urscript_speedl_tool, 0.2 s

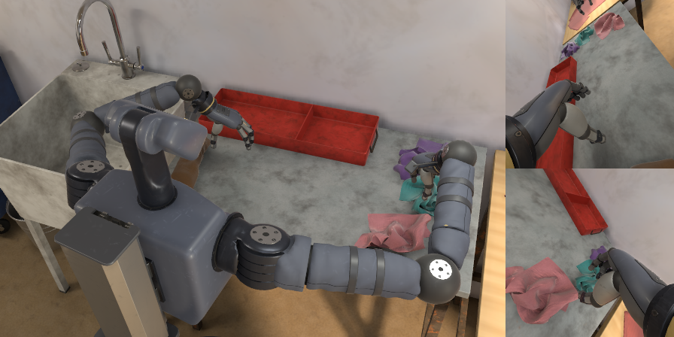R 379 999 969, 0 100 0, -19 0 98, 32, tips 15 15 124, 15 79 125, 6 44 74, -10 40 66, -21 39 60. L -126 1014 1192, 0 100 0, -100 0 8, 90, tips 15 6 124, 21 -99 125, 4 -99 125, -13 -100 122, -28 -99 105. Base. Camera 1141, -4 68 73, 100 6 0

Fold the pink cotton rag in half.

speedl(in_tool([0.000, 0.000, 0.000, 0.00, 0.00, 0.00]), a=5) # right
rq_move(170) # right
set_thumb([0.000, 0.000, 0.000]) # right
set_index([0.000, 0.000, 0.000]) # right
set_middle([0.000, 0.000, 0.000]) # right
set_ring([0.000, 0.000, 0.000]) # right
set_little([0.000, 0.000, 0.000]) # right
speedl(in_tool([0.001, 0.002, -0.002, 0.00, 0.00, 0.00]), a=5) # left
rq_move(16) # left
set_thumb([0.000, 0.000, 0.000]) # left
set_index([-0.002, -0.006, 0.000]) # left
set_middle([0.000, 0.000, 0.000]) # left
set_ring([0.000, 0.000, 0.000]) # left
set_little([0.000, 0.000, 0.000]) # left
set_base([0.000, 0.000, 0.00])
